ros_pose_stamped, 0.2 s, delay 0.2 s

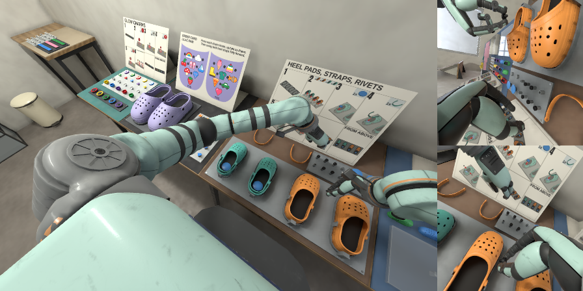R 386 -133 128, -26 28 -92, 94 -15 -31, 1, tips 13 29 105, 13 49 106, 6 37 55. L 554 -49 105, 49 -11 -87, 20 98 -2, 11, tips 13 -23 104, 13 -56 105, 6 -37 63. Base. Camera 94 41 594, 43 35 -83, 57 -82 -5
right_pose: {position: {x: 0.3862, y: -0.1329, z: 0.1279}, orientation: {x: -0.757, y: -0.623, z: 0.009, w: 0.195}}
right_gripper: {position: 0.0015}
right_thumb: {thumb_x: 0.0126, thumb_y: 0.0287, thumb_z: 0.1048}
right_index: {index_x: 0.0131, index_y: 0.0487, index_z: 0.1061}
right_middle: {middle_x: 0.0057, middle_y: 0.0369, middle_z: 0.0552}
left_pose: {position: {x: 0.5544, y: -0.0488, z: 0.1048}, orientation: {x: 0.097, y: 0.961, z: -0.034, w: 0.257}}
left_gripper: {position: 0.0106}
left_thumb: {thumb_x: 0.0126, thumb_y: -0.0229, thumb_z: 0.1043}
left_index: {index_x: 0.0130, index_y: -0.0556, index_z: 0.1051}
left_middle: {middle_x: 0.0056, middle_y: -0.0365, middle_z: 0.0627}
base: {forward: 0.0000, left: 0.0000, turn_left: 0.000}

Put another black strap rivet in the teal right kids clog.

right_pose: {position: {x: 0.3700, y: -0.0504, z: 0.1249}, orientation: {x: -0.700, y: -0.639, z: -0.081, w: 0.309}}
right_gripper: {position: 0.0000}
right_thumb: {thumb_x: 0.0137, thumb_y: 0.0371, thumb_z: 0.1023}
right_index: {index_x: 0.0142, index_y: 0.0406, index_z: 0.1035}
right_middle: {middle_x: 0.0057, middle_y: 0.0368, middle_z: 0.0550}
left_pose: {position: {x: 0.5753, y: -0.0973, z: 0.0507}, orientation: {x: 0.119, y: 0.940, z: -0.038, w: 0.317}}
left_gripper: {position: 0.0110}
left_thumb: {thumb_x: 0.0127, thumb_y: -0.0230, thumb_z: 0.1044}
left_index: {index_x: 0.0129, index_y: -0.0563, index_z: 0.1051}
left_middle: {middle_x: 0.0056, middle_y: -0.0366, middle_z: 0.0630}
